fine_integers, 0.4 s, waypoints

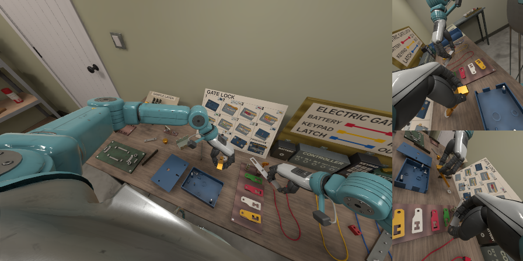R 386 -149 136, -1 1 -100, 63 77 0, 24, tips 15 28 124, 21 67 125, 4 67 125. L 370 59 135, -21 -5 -98, -24 97 0, 14, tips 14 -33 124, 22 -60 125, 5 -63 125. Base. Camera 104 35 620, 59 30 -75, 45 -89 0
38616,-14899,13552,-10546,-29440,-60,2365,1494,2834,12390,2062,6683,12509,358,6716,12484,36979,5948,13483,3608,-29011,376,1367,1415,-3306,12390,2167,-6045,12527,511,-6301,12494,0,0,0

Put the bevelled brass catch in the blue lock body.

37270,-12976,13157,-8233,-30293,-20,905,1697,4606,11896,2025,5426,12129,392,6039,12211,35997,5412,13684,8041,-28109,892,38,2014,-7125,10472,1998,-3435,11227,445,-4756,11735,-4,5,-3
